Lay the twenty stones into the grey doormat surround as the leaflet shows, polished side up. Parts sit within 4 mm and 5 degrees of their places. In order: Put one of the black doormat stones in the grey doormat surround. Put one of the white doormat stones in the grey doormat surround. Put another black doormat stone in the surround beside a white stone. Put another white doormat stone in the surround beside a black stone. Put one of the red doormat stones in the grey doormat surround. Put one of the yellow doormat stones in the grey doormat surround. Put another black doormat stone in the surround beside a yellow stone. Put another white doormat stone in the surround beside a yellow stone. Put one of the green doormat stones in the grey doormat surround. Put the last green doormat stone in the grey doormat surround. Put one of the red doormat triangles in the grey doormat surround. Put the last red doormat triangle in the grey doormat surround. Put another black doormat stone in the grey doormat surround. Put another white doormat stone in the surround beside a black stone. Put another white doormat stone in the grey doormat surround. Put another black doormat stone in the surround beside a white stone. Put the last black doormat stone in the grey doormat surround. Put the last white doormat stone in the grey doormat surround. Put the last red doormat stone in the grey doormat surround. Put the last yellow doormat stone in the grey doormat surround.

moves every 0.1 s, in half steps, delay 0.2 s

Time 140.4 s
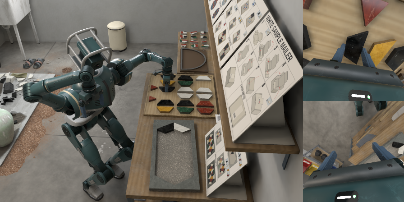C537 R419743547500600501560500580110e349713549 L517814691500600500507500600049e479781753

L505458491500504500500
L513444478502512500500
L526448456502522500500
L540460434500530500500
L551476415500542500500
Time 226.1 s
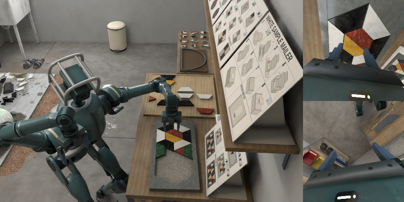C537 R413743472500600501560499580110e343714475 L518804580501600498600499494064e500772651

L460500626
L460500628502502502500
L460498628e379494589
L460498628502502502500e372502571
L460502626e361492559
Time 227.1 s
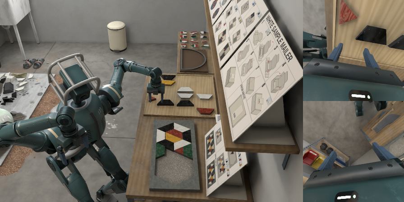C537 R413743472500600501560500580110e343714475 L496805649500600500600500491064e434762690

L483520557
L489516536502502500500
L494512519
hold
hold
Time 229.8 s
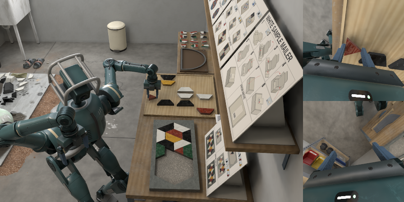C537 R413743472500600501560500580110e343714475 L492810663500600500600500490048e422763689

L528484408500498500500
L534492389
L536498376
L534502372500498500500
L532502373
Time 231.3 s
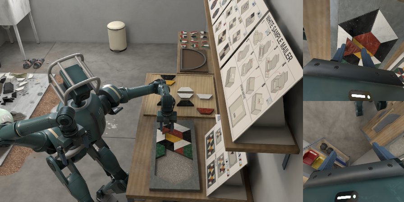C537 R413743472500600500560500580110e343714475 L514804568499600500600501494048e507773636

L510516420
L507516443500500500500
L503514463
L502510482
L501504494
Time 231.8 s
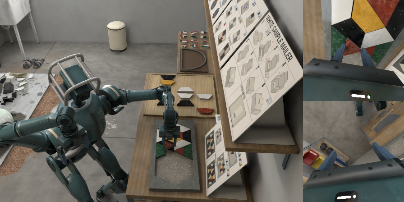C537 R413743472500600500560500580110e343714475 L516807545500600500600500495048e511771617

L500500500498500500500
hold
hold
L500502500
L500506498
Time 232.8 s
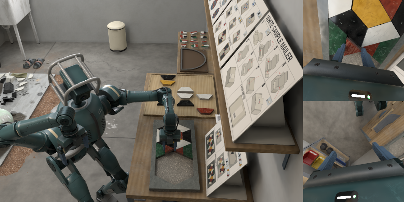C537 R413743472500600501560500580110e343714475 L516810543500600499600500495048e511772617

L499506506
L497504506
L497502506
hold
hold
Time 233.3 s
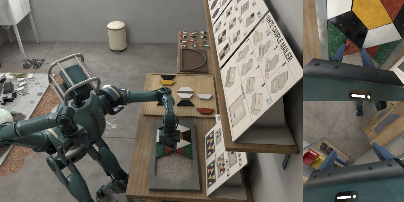C537 R413743472500600501560500580110e343714475 L516812544500600499600500495048e511773618

hold
L500500500500500500516
hold
hold
hold
hold
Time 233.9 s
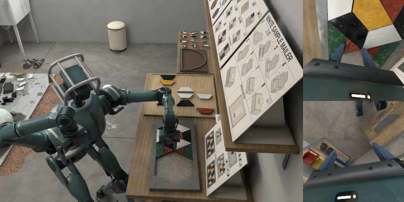C537 R413743472500600501560500580110e343714475 L516812545500600499600500495062e511773619

hold
L500494500
L500482500
L499474508500496500500
L499470524500490500500
L498472549500480500500
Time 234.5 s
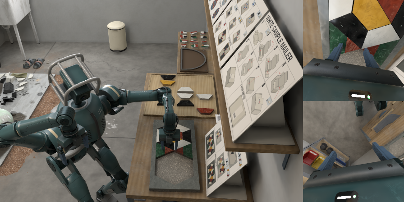C537 R413743472500600501560500580110e343714475 L515809545500600499600500496064e511772619

L500478573500470500500
L499488597500460500500
L497494617500450500500
L497496628500446500500e453496617
L497498630500446502500e439492619
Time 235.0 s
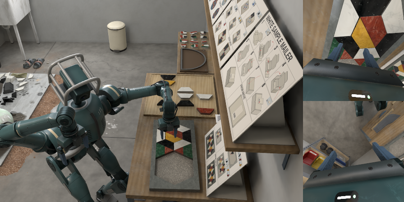C537 R413743472500600501560499580110e343714475 L515804568500600499596500528064e506771640

L497500632502446502500
L497500632502444502500
L497498632502444500500
L495500632502446500500
L495502632502446502500
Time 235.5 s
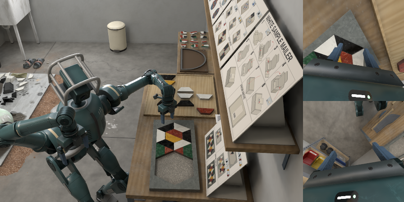C537 R413743472500600501560499580110e343714475 L515804604500600499569500573064e485771670

L497502630502446502500
L498504625502448500500
L497508617500450500500
L498512603502458500500
L499516583502466500500
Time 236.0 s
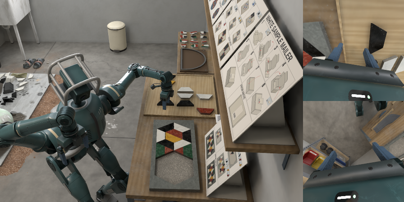C537 R413743472500600501560499580110e343714475 L514805638500600499525501597064e459770686

L500518559502476500500
L499518536502484500500
L500512518
L501506506500498500500
hold
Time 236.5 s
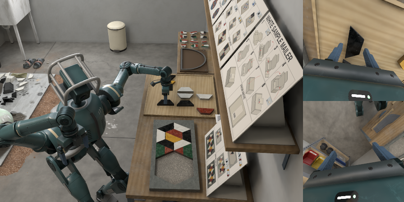C537 R413743472500600501560500580110e343714475 L514809653500600500504500600064e449769689

hold
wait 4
L502500498
hold
hold
hold
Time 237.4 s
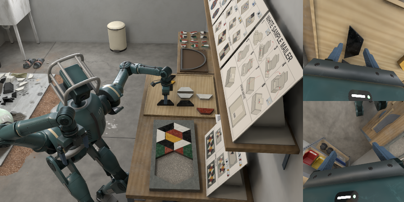C537 R413743472500600501560500580110e343714475 L514810653500600500504500600064e449769689

L500516500
L500530500
L498526502
L500514500
hold
hold
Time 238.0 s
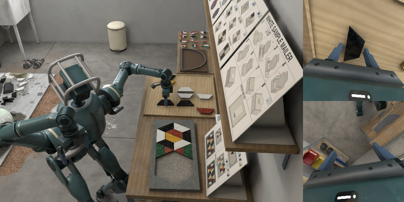C537 R413743472500600501560500580110e343714475 L514814653500600500504500600064e448769689

hold
hold
hold
L500500502
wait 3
L498500500498500500460
L498500500498500500460
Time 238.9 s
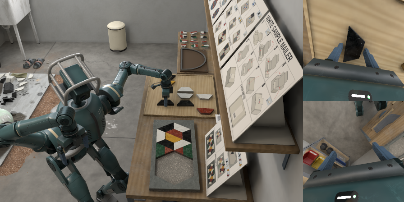C537 R413743472500600501560500580110e343714475 L514815653500600500504500600064e448769689

L500500500500500500460
L500500500500500500460
L500500500500500500490
L500500500500500500490
L500490500500500500490
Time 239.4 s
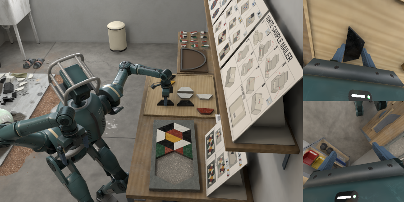C537 R413743472500600501560500580110e343714475 L514815653500600499504501600049e448769689

L500476500
L501464490
L503460473500498500500
L506464451502494500500e533482492
L508474426500492500500
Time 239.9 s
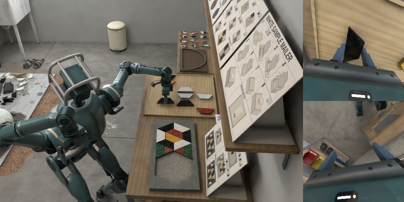C537 R413743472500600500560500580110e343714475 L514808650500600499504501600049e451768688

L511484402500490500500
L513492381500488500500
L515496371500488500500
L515498367498488500500
L515500367498488498500
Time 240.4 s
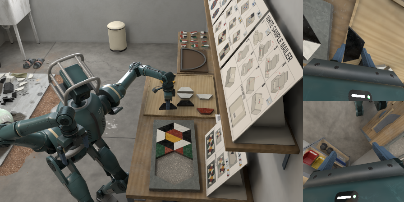C537 R413743472500600500560500580110e343714475 L517804626500600500495500600049e466767683

L513500367500486498500
Re500500502 L515500367500486500500e594518401
L515500367498488500500
L515498369498488498500
L513500367500486500500e559496383
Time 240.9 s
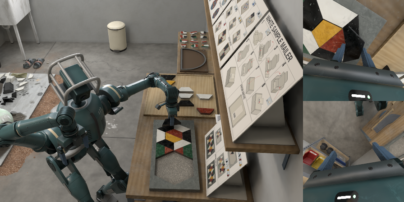C537 R413743472500600500560500580110e343714475 L521804586500600500482500598049e499773654

Re498500500 L515500367500486500500e545478383
L515500367498488498500e533478383
L515500369498488498500e521472384
L515500369498488500500e510470380
L517500367500486500500e499478371
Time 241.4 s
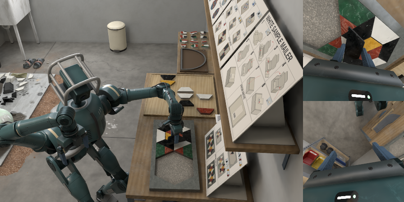C537 R413743472500600500560500580110e343714475 L524804553500600500471500596049e509771627

L517500367500486498500e487486369
L515504373498488498500e475488372
L515508381498490498500
L515510397498490498500
L513512418500492498500
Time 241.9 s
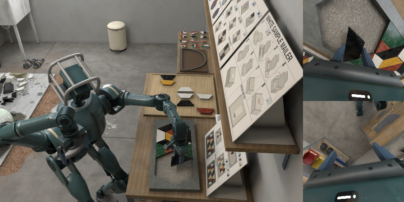C537 R413743472500600500560500580110e343714475 L527805514499600500459499591049e505765584

L510512440500494498500
L507512463
L508508483
L505504495498500500500
hold
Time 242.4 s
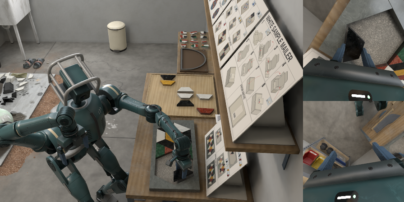C537 R413743472500600500560500580110e343714475 L529808500500600501454499589049e495764566

hold
hold
hold
L500504500498500498500
L500506500
L500508502
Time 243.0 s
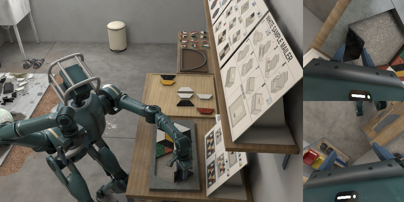C537 R413743472500600501560500580110e343714475 L529809499500600499454501589049e495765566

L500508500
L500508500
L502506498
L504504497
L503504496
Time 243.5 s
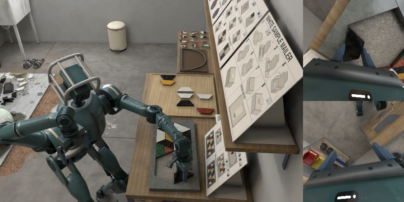C537 R413743472500600501560500580110e343714475 L529811499500600499454501589049e495766566

hold
L502500498
hold
hold
hold
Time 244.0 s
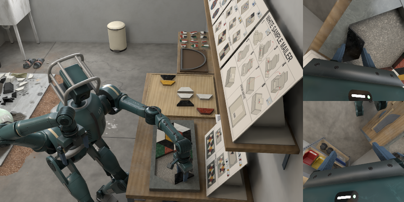C537 R413743472500600501560500580110e343714475 L530812498500600499454501589049e494767565

L500500500500500500515
hold
hold
hold
hold
hold
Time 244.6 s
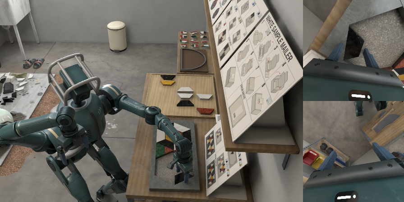C537 R413743472500600501560500580110e343714475 L530812498500600499454501589064e494767565

L500494500
L500482500
L501474508
L501472524500502500500
L504474548500504500500
L507480572500506500500
L511488595500506502500e553500610
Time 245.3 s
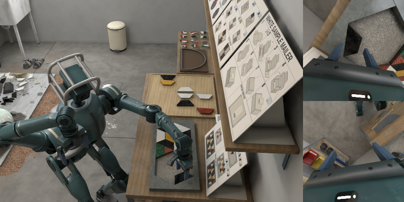C537 R413743472500600501560499580110e343714475 L530806502500600499455501590064e499764572

L511494616500508502500
L513496625500510500500
L513498627500510500500
L511500628502510502500
L511500630502510502500e500504619
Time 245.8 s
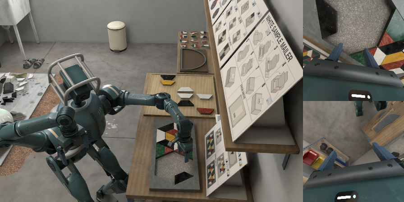C537 R413743472500600501560499580110e343714475 L534804531501600498462502593064e510766605

L513502629502510502500
L513500627500510502500
L513500627500512502500
L513500627502510502500
L513500627502510502500
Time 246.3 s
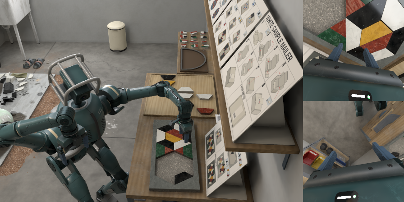C537 R413743472500600501560499580110e343714475 L537804566501600498471502596064e507769637

L513500627502510500500
L513500627500510500500
L513500625500510500500
L513500625502510502500
L513500625502510502500
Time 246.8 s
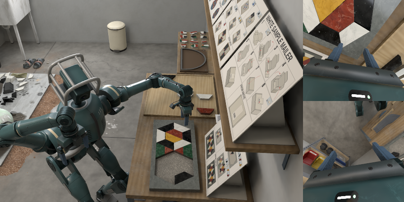C537 R413743472500600501560499580110e343714475 L541804601500600499481501598064e494771661

L513500627502510500500
L511500628502510500500
L511498628500510500500
L513498625500510500500
L513500625502510500500
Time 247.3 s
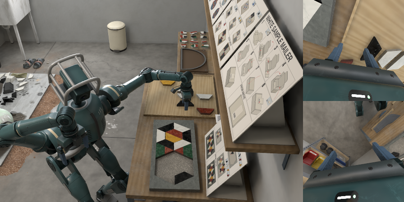C537 R413743472500600501560499580110e343714475 L544804633500600499490501599064e483771672

L513502625502510500500
L512506623502510500500
L511510616502510500500
L511514599502508500500
L510516577502506500500
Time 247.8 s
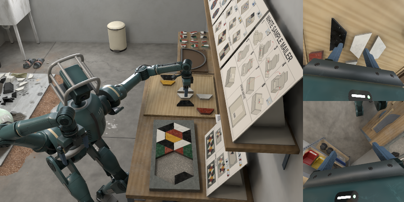C537 R413743472500600501560499580110e343714475 L548805671500600499500501600064e476771678

L507518554502506500500
L504518534
L502512518
L503506506
hold
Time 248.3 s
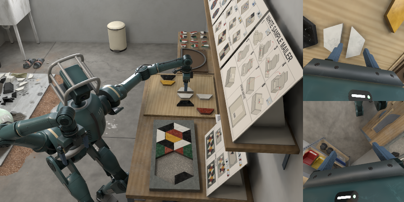C537 R413743472500600501560500580110e343714475 L549809688500600500505500600064e477771677

hold
hold
hold
L498514500
L496528501
L498524502
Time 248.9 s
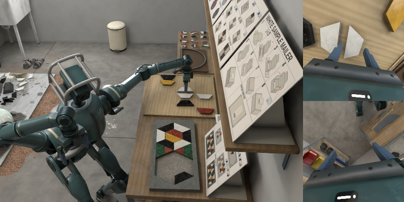C537 R413743472500600501560500580110e343714475 L550810688500600500505500600064e477771677

L500512500
hold
hold
hold
L500500500500500498460
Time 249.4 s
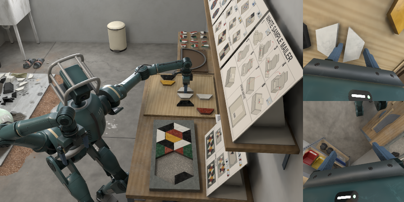C537 R413743472500600501560500580110e343714475 L549814688500600500505500600064e476771678

L500500500500500498460
L500500500500500500460
L500500500500500500460
L500500500500500500490
L500500500500500500490
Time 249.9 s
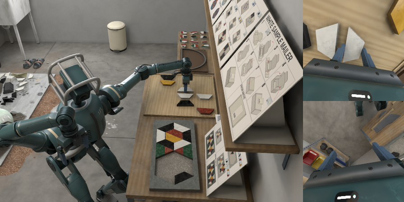C537 R413743472500600501560500580110e343714475 L549814688501600500505500600049e475771678

L500492500500500500490
L500476500
L499464490
L495460474500502500500
L492466453500504500500
L487474431500506500500
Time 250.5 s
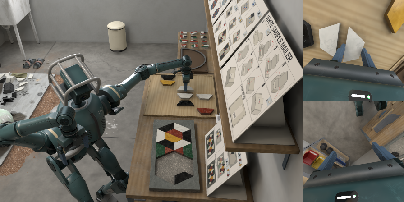C537 R413743472500600500560500580110e343714475 L549810687501600500505500600049e476770678

L482484408500508502500
L477492386498510502500
L475496374498510500500
L475498372498510500500
L475500372498510500500
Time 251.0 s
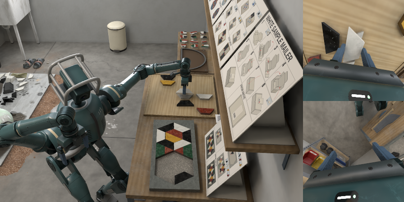C537 R413743472500600500560500580110e343714475 L545804666500600500511500599049e474770679

L475500372498510500500
L475500370498510500500
L475500372498510502500
L475500372500510502500
L475500372500510500500
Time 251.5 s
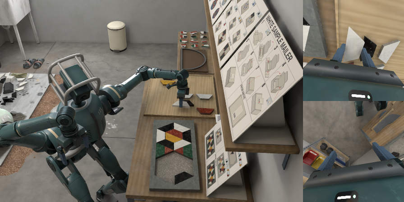C537 R413743472500600500560500580110e343714475 L537804628500600500521500598049e483771673

Re500500500 L475500372498510500500e557502440
L475498374498510500500e558498432
L477498374498510500500e558502422
L475500372498510500500e555504410
L475500374500510500500e552500404
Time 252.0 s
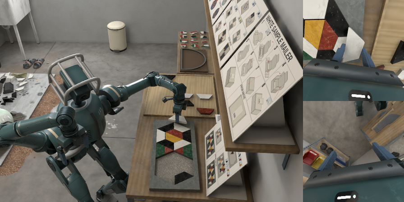C537 R413743472500600500560500580110e343714475 L530803593500600500531500595049e499772654

Re500500498 L475498374500510500500e543494399
L475500374498510500500e533482399
L475500374498512500500e525480398
L475498374500512498500e518484389
L475498374500510498500
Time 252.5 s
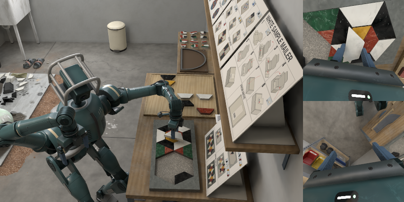C537 R413743472500600500560500580110e343714475 L523804558499600500540500592049e510769626

L475500374498510500500
L475502374498510500500
L476504378500510500500
L479506386500508500500
L483508401498508498500e467490405
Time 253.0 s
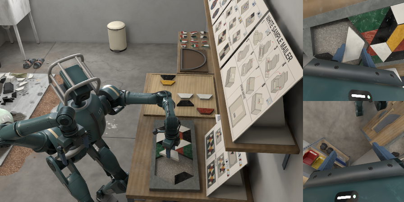C537 R413743472500600500560500580110e343714475 L515804523499600501549500587049e508768592

L486512423498508498500e468492430
L491514445
L496514466498502500500
L500508482
hold
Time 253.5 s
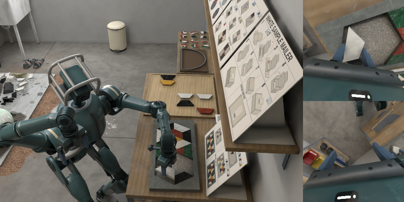C537 R413743472500600501560500580110e343715475 L511807502500600501554500584049e501767575

hold
hold
L500502500
L500506500
L500508500
L500510500
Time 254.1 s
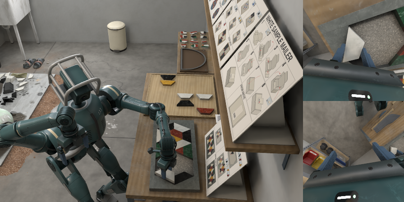C537 R413743472500600501560500580110e343714475 L511808500500600500554500584049e500767573

L500510500
L500508500
L500504500
L500504498
L499504496
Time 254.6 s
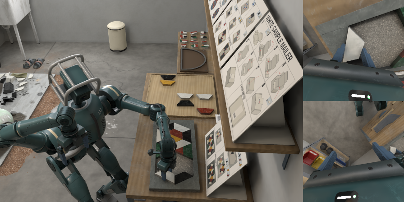C537 R413743472500600501560500580110e343714475 L511811500500600500554500584049e500769573

L499504496
hold
hold
hold
L500500500500500500515
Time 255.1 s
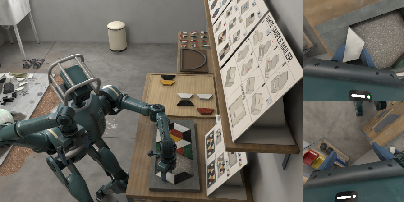C537 R413743472500600501560500580110e343714475 L511812499500600500554500584049e500769573

hold
hold
hold
L500494500
L500482500
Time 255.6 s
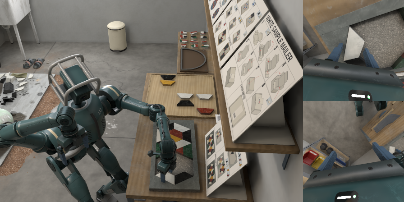C537 R413743472500600501560500580110e343714475 L511812499500600500554500584064e500769573

L501472508
L505468524500498500500
L510472545500496500500
L515480569500494500500
L520486592500492502500e536496592
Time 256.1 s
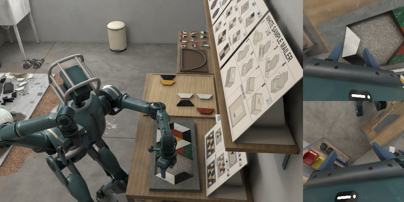C537 R413743472500600501560499580110e343714475 L512806504500600500553500585064e502767578

L525492610500492502500
L526496620500490500500
L524500624502490500500
L525500626502490502500
L526500624500490502500
